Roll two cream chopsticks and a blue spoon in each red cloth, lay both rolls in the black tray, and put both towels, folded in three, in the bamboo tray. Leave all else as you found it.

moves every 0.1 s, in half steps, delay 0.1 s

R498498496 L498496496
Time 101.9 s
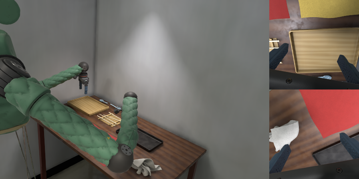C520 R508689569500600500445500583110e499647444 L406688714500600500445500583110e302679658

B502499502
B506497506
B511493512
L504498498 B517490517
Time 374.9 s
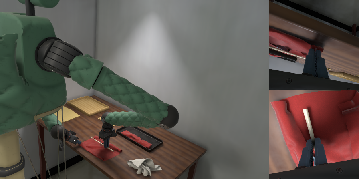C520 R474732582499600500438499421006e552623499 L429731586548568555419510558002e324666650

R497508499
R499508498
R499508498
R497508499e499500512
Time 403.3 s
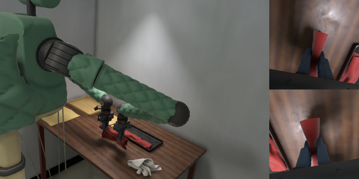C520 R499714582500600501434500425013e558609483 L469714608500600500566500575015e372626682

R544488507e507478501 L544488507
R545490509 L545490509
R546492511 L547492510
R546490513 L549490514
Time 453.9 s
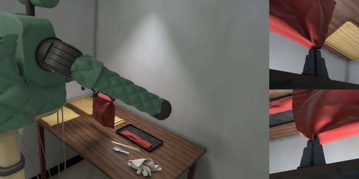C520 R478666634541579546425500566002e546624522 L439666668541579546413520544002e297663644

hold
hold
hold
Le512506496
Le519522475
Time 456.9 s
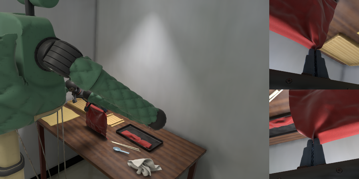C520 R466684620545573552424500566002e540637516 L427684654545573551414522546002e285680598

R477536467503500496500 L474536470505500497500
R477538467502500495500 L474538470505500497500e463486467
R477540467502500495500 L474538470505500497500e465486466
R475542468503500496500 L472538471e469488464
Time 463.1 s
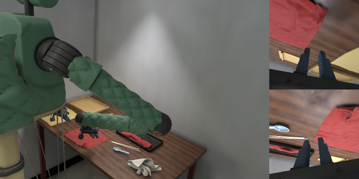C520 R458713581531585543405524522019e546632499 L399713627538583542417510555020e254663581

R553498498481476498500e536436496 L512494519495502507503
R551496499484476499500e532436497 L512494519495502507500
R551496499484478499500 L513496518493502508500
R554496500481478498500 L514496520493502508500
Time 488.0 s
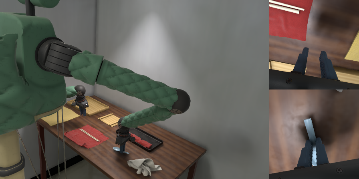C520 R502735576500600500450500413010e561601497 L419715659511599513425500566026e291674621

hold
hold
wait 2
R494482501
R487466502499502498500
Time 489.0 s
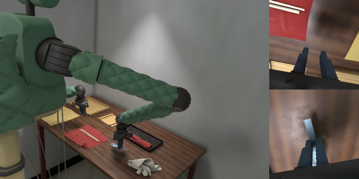C520 R497728578500600500448500415009e561599500 L419715659511599513425500566026e291674621

R427484534500506500500
R427490534500506500500
R432496534500506500500
R433498535500506500500e474528564
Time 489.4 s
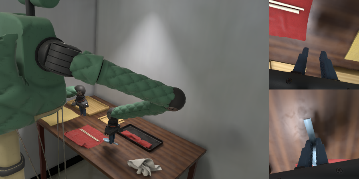C520 R481725586500600500444500417009e558604511 L419715659511599513425500566026e291674621

R433500535500506500500e472526565
R435500535500506500500e471528559
R435500535500506500500e468530558
R435500535e466530557
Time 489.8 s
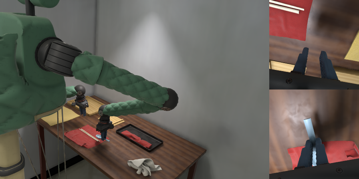C520 R467725594500600500440500420009e552611524 L419715659511599513425500566026e291674621

R437502535502504499500e466530553
R437504535503506501500e462530554
R439506535501506502500
R442510536500506500500
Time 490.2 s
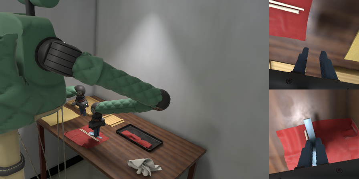C520 R453726603500600500437500422009e544617536 L419715659511599513425500566026e291674621

R451518531
R461526524502504499500
R479528512
R495524503501500502500
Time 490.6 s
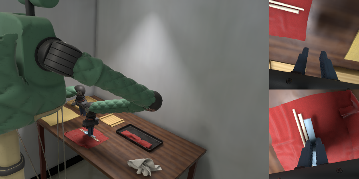C520 R441731610501600500434500425009e536625545 L419715659511599513425500566026e291674621

R501514497
hold
hold
hold
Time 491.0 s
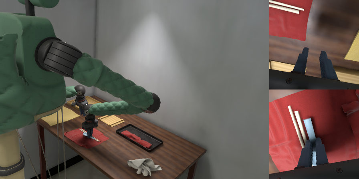C520 R441734611500600500434500425009e534627545 L419715659511599513425500566026e291674621

hold
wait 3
R500498496500500500512
hold
hold
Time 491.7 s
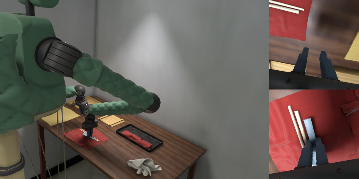C520 R441734611500600500434500425009e534627545 L419715659511599513425500566026e291674621

hold
hold
hold
R501474497500502500500e504484507
R502454499500506500500e512476505 L501498497
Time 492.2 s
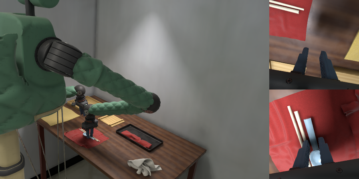C520 R441734611500600500434500425021e534627545 L419715659511599513425500566026e291674621

R506456499500516500500 L502500495
R508468498500524500503 L504502494498500501500
R513476500500526500500 L504500496
R517482498500528500500 L504500498499500503500
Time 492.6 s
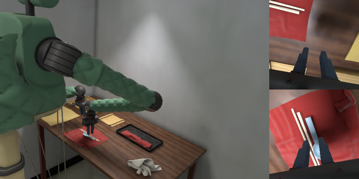C520 R442726611500600500426500433021e537624544 L419716659511599512425500566026e291674621

R521484501500532500500 L504500498499500503500
R523486502500532500500 L504502496498500501500
R526488503500532500500 L504502496496500502500
R525490501500530500500e507500483 L505502497
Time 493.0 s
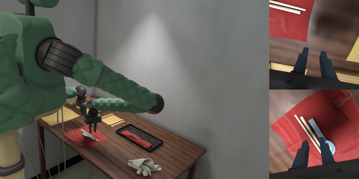C520 R447723612500600500413500451024e539625538 L420717659510599511425500566026e293675621

R528492502502530499500 L507502496499500503500
R529492504501530497503 L506502495499500503500
R528494502500530500500 L507502496
R526494503500532500500 L505504497496500502500
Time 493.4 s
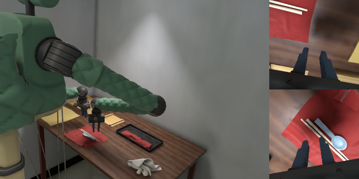C520 R453722613501600500404501473027e541626534 L421718658508599509425500566026e295676621

R525498501500532500500 L506504495
R521498503500530500500 L506502495499500503500
R521498503500530500500e501506488 L507502496497500504500
R521500503502530499500e501506488 L509504496
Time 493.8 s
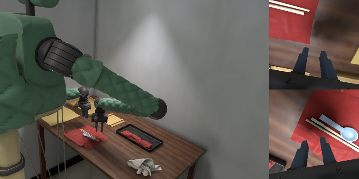C520 R458721614500600499400500497027e542628528 L423719658506599508425500566026e297676622

R521502501502530499500e500508487 L508504494498500501500
R521502501500530500500 L508504494497500504500
R521502503500530500500 L508504494497500504500
R520504504500530500500 L510504493497500504500
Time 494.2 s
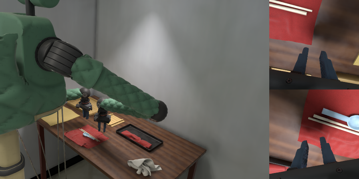C520 R463722615500600500402500520027e542629525 L425721657504600505425500566026e301677622

R519504502500530500500 L511506495
R519506502500532500500 L511508495496500502500
R517508503502532499500 L510510493496500502500
R517510503502530499500 L511512490496500502500
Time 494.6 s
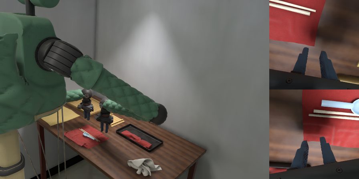C520 R467723616500600499409500542027e541632521 L427723657502600503425500566026e304678622

R514516502500526500500e494512496 L509518491497500504500
R513522503500526500500 L510524493
R508524503500520500500 L508524494498500501500
R504524500500514500500 L506522495498500501500
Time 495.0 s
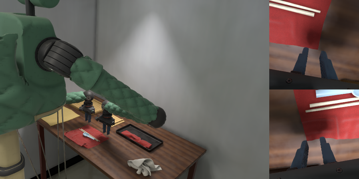C520 R470727617500600499421500561027e540636519 L429727655500600501425500566026e307680621

R502514499 L503512496
hold
R499496498502500499500
hold
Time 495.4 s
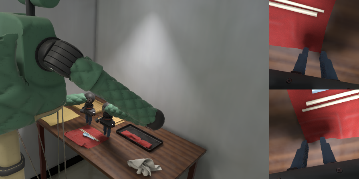C520 R471731617500600499425501566027e538638518 L430731655500600500425500566026e308681620

L499498498
hold
hold
L501496497
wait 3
R500502500 L501502497
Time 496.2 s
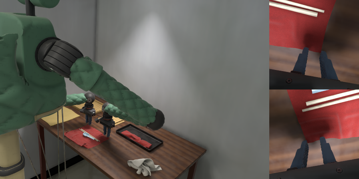C520 R471731617500600500425500566027e539638518 L430731655500600500425500566026e309681620

R500508500 L501508497
R500512500 L502512499
R501514502 L502514499
R501514502 L502514499
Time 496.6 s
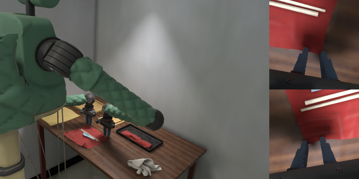C520 R471733618500600500425500566027e538639518 L431733655500600500425500566026e309681620

R500514500 L502512499
R500510500 L502508499
R500506500 L501506497
hold
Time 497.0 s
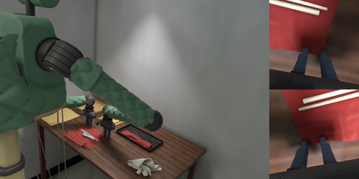C520 R471736618500600500425501566027e537640519 L431736655500600500425500566026e310681619

hold
hold
R500500500500500500496 L501500497500500500497
R498500501500500500493 L503500496500500500493
hold
